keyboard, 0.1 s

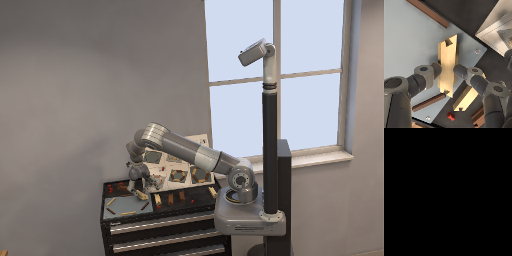R -353 951 1881, -4 99 16, 76 -7 65, 18, tips 0 -22 175, 30 95 176, 0 19 178, -30 95 176. Base. Camera 1007, -2 30 95, 100 7 0

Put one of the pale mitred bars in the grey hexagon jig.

> f4 x15
